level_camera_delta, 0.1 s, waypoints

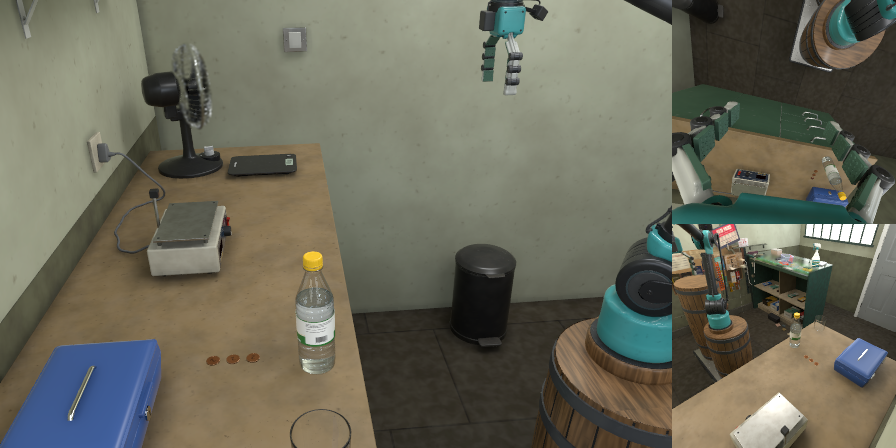R 332 276 1187, 0 100 0, 11 0 -99, 116. Camera 656, -1 44 90, 100 2 0

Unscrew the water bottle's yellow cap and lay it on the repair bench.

R487502487500503500490
